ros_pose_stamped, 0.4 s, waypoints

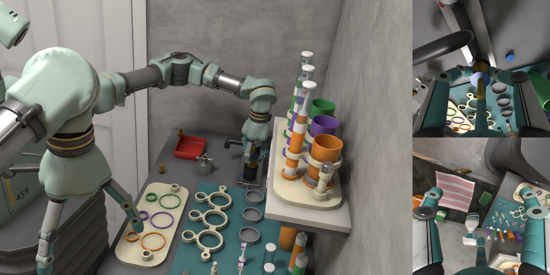R 361 -162 396, 0 0 -100, 0 100 0, 142, tips 0 -82 147, 71 41 147, -71 41 147. L 457 572 93, 0 0 -100, 93 36 0, 26, tips 0 20 146, 20 -12 145, -18 -9 145. Base. Camera 669 -506 841, -28 80 -53, 93 37 7
right_pose: {position: {x: 0.3613, y: -0.1622, z: 0.3957}, orientation: {x: -0.001, y: -1.000, z: 0.000, w: 0.002}}
right_gripper: {position: 0.1421}
right_thumb: {thumb_x: 0.0000, thumb_y: -0.0818, thumb_z: 0.1467}
right_index: {index_x: 0.0707, index_y: 0.0408, index_z: 0.1467}
right_middle: {middle_x: -0.0707, middle_y: 0.0408, middle_z: 0.1467}
left_pose: {position: {x: 0.4574, y: 0.5724, z: 0.0932}, orientation: {x: 0.565, y: 0.825, z: 0.000, w: 0.002}}
left_gripper: {position: 0.0264}
left_thumb: {thumb_x: 0.0000, thumb_y: 0.0205, thumb_z: 0.1459}
left_index: {index_x: 0.0198, index_y: -0.0119, index_z: 0.1453}
left_middle: {middle_x: -0.0177, middle_y: -0.0093, middle_z: 0.1452}
base: {forward: 0.0000, left: 0.0000, turn_left: 0.000}

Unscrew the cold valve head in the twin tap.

right_pose: {position: {x: 0.3605, y: -0.1625, z: 0.3960}, orientation: {x: -0.001, y: -1.000, z: 0.000, w: 0.001}}
left_pose: {position: {x: 0.4552, y: 0.5744, z: 0.0933}, orientation: {x: 0.063, y: 0.998, z: -0.001, w: 0.000}}
left_gripper: {position: 0.0117}
left_thumb: {thumb_x: 0.0000, thumb_y: -0.0003, thumb_z: 0.1351}
left_index: {index_x: -0.0037, index_y: 0.0020, index_z: 0.1314}
left_middle: {middle_x: 0.0054, middle_y: 0.0031, middle_z: 0.1313}
base: {forward: -0.0002, left: 0.0002, turn_left: 0.001}
